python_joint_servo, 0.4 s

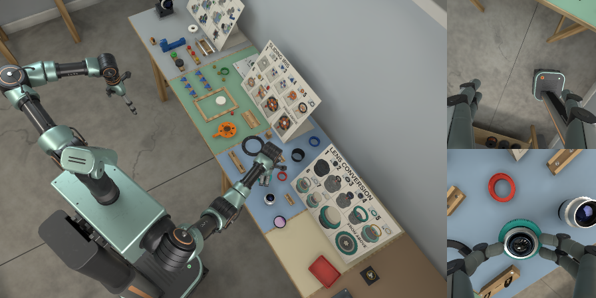R joints 40 -2 59 -2 -99 150, 617 -215 50, 0 0 -100, -86 -51 0, 49, tips 0 -34 129, 12 33 131, -12 33 131. L joints -6 105 120 -80 77 -61, 395 424 274, 0 0 -100, 0 -100 0, 126, tips 0 75 145, 12 -74 147, -12 -74 147. Torso joints 804. Base. Camera -11 -474 1535, 36 29 -88, 65 -76 1
right.servo_j([0.692, -0.040, 1.032, -0.027, -1.720, 2.624])
right.gripper.move(0.049)
right.move_thumb(0.000, -0.034, 0.129)
right.move_index(0.012, 0.033, 0.131)
right.move_middle(-0.012, 0.033, 0.131)
left.servo_j([-0.106, 1.835, 2.086, -1.392, 1.349, -1.062])
left.gripper.move(0.126)
left.move_thumb(0.000, 0.075, 0.145)
left.move_index(0.012, -0.074, 0.147)
left.move_middle(-0.012, -0.074, 0.147)
torso.move(0.804)
base.move(0.000, 0.000, 0.000)

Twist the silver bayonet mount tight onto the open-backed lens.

right.servo_j([0.697, -0.040, 1.044, -0.028, -1.741, 2.475])
right.gripper.move(0.048)
right.move_thumb(0.000, -0.033, 0.130)
right.move_index(0.012, 0.032, 0.131)
right.move_middle(-0.012, 0.032, 0.131)
left.servo_j([-0.105, 1.833, 2.086, -1.393, 1.350, -1.061])
